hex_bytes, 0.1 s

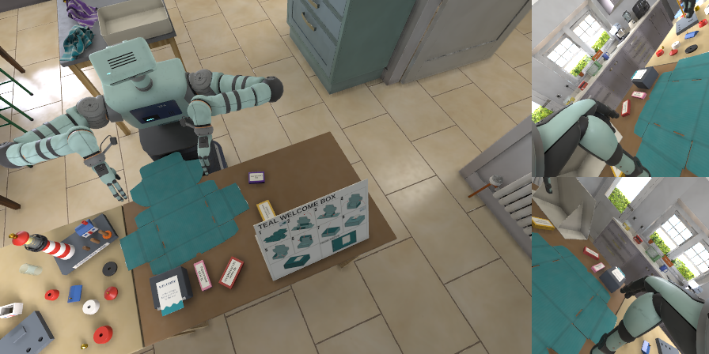R -557 865 408, 7 99 -12, 48 -14 -86, 81, tips 13 -10 103, 18 89 104, 3 90 105. L -251 865 504, 1 99 -14, -9 14 99, 61, tips 13 10 103, 13 -88 104, 5 -38 69. Base. Camera 1878, -3 89 45, 100 4 0

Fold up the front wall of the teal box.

8008008008008008000008008008008008008008008008008008008008008008004048008008008008008008098087F2800800800
